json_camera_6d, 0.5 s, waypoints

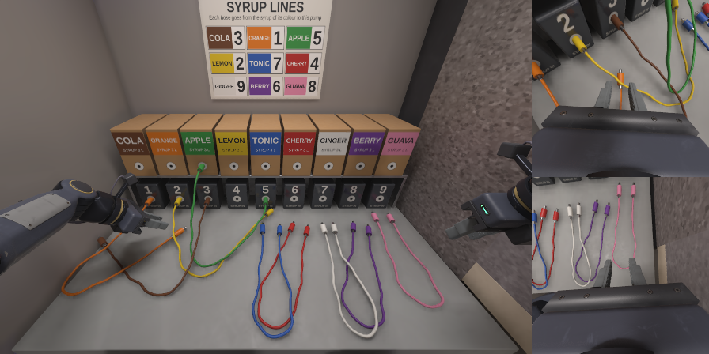R 387 109 392, 0 56 83, 100 0 0, 30. L -318 137 605, 42 39 82, 76 35 -55, 30. Base. Head 0 31. Camera 514, 0 -86 -52
{"right": {"position": [0.387, 0.109, 0.392], "rotation": [0.002, -0.829, 0.559, 1.000, 0.000, -0.004], "gripper": 0.030}, "left": {"position": [-0.318, 0.137, 0.605], "rotation": [0.503, -0.851, 0.149, 0.756, 0.349, -0.554], "gripper": 0.030}, "base": [0.000, 0.000, 0.000], "head": [0.001, 0.542]}

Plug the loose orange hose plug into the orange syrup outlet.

{"right": {"position": [0.387, 0.109, 0.391], "rotation": [0.002, -0.829, 0.559, 1.000, 0.000, -0.004], "gripper": 0.030}, "left": {"position": [-0.337, 0.175, 0.591], "rotation": [0.462, -0.866, 0.188, 0.799, 0.315, -0.512], "gripper": 0.030}, "base": [0.000, 0.000, 0.000], "head": [0.000, 0.544]}
